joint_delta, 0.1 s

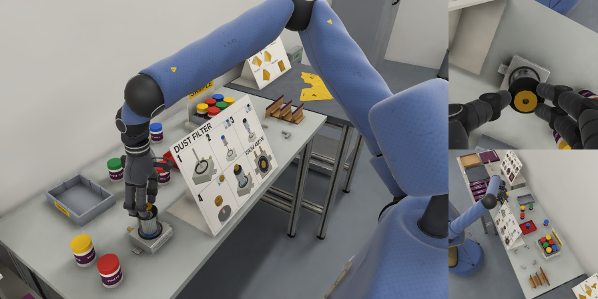R joints 132 6 -114 103 -61 37 67, 654 144 134, -1 0 -100, -51 86 1, 32, tips 0 -28 176, 15 27 178, -15 26 178. Torso joints 493. Base. Camera 46 486 774, 56 -60 -56, -73 -69 1

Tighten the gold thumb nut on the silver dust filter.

R524488468505544510271501t500501500i500501501m500501500 B500500500
